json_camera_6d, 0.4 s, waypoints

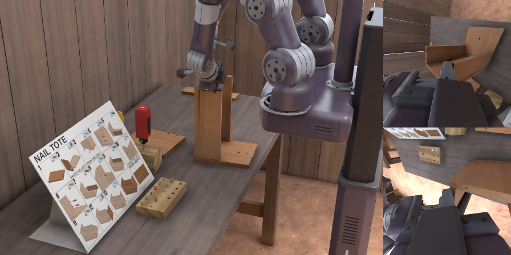R 40 -142 1756, -7 99 -10, 11 10 99, 0. L 88 -137 1746, 29 27 92, -24 95 -20, 0. Base. Camera 1663, 0 -91 -42
{"right": {"position": [0.040, -0.142, 1.756], "rotation": [-0.992, -0.056, 0.115, 0.109, 0.103, 0.989], "gripper": 0.000}, "left": {"position": [0.088, -0.137, 1.746], "rotation": [0.927, 0.158, -0.340, -0.236, 0.950, -0.203], "gripper": 0.000}, "base": [0.000, 0.000, 0.000]}

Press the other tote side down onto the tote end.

{"right": {"position": [0.042, -0.129, 1.761], "rotation": [-0.992, -0.052, 0.117, 0.112, 0.089, 0.990], "gripper": 0.000}, "left": {"position": [0.090, -0.124, 1.753], "rotation": [0.928, 0.156, -0.339, -0.243, 0.942, -0.232], "gripper": 0.000}, "base": [0.000, 0.000, 0.000]}
